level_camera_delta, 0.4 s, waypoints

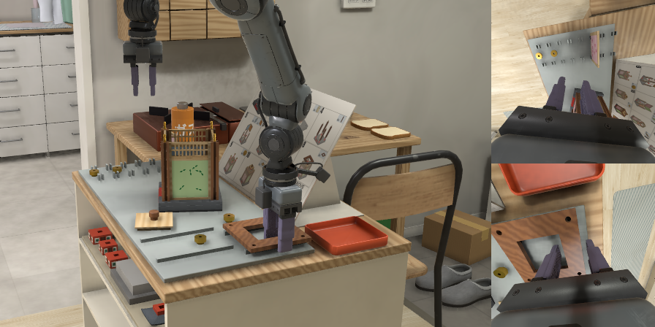R 73 571 1275, 0 100 0, 43 0 -90, 49. L -250 368 1730, 0 100 0, 99 0 11, 31. Base. Camera 1362, 0 31 95, 100 -2 0

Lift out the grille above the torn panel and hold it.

R496480505500504500473 L500500500 B500500500
